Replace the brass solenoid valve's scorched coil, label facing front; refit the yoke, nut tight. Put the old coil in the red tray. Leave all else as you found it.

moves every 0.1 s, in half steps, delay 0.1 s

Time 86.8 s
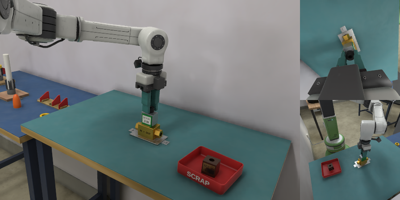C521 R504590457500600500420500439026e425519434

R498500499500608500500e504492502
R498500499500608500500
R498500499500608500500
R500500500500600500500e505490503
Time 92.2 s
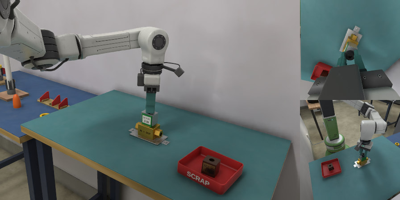C521 R504590457500600499499501600026e426536429

hold
hold
R500500500502518501500e496490503
R500500500502544501500
R498500499500572500500
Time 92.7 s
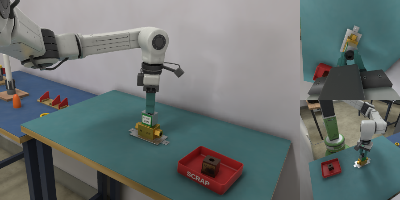C521 R504590457500600499513501599026e426535429

R498500499501594498500e495484506
R500500500501604498500
R500500500500608500500e496478507
R500500500502608501500
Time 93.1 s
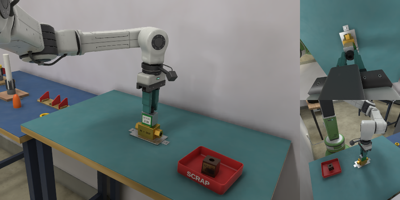C521 R504590457500600499568500573026e426532430

R500500500502608501500e496478507
R500500500500608500500
R500500500500608500500
R500500500500608500500e498484504
